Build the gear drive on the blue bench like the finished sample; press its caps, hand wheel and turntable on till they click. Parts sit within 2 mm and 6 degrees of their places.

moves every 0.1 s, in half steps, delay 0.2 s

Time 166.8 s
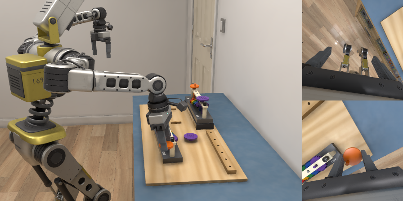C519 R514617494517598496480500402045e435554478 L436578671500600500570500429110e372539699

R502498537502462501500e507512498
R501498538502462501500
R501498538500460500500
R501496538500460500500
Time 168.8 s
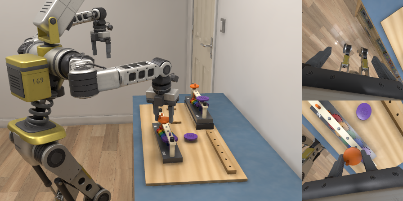C519 R513613533506598517593500464045e453559480 L436578671500600500570500429110e372539700

R499496537500462500500
R497496536500462500500
R497498536500462500500
R497498536502462501500
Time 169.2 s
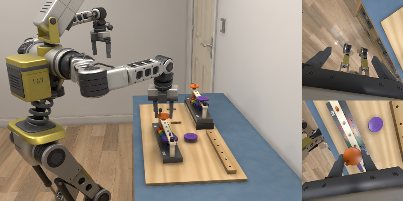C519 R513612542501598517600500496045e462560482 L436578671500600500570500429110e372539699

R499496537502462501500
R500496536500462500500
R499498534500462500500
R497498536500462500500
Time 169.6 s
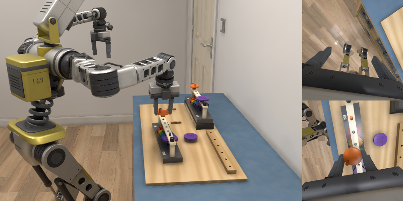C519 R513611550495598517597500524045e470560486 L436578671500600500570500429110e372539699

R497496536501462498500
R500496536500460500500
R499498534500460500500
R497498536500462500500
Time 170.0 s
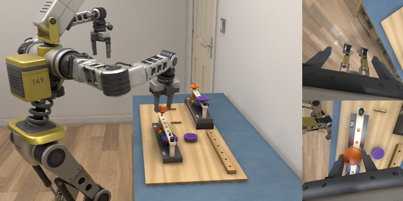C519 R512611557491598515586500551045e477561490 L436578671500600500570500429110e372539699

R499496534500462500500
R500496536500462500500
R499500534500462500500
R499504534500462500500
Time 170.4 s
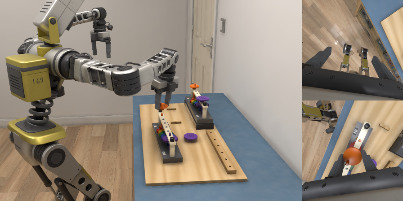C519 R512610564487598512570500571045e483562495 L436578671500600500570500429110e372539699

R500514530500466500500
R500524526500472500500
R499528517500482500500
R498526509501490498500
